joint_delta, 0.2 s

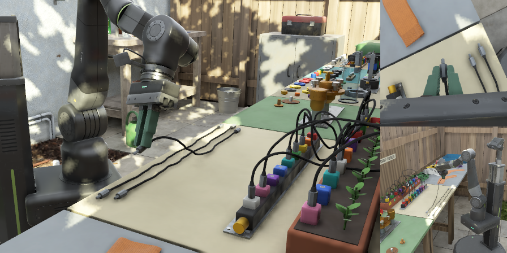R joints 69 23 85 -29 63 -76, 97 -521 135, -33 -33 -88, -35 91 -21, 12. Torso joints 265. Base. Camera -136 -1300 405, 38 88 -28, 92 -39 1

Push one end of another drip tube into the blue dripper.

R513536360622566515488 B500500500
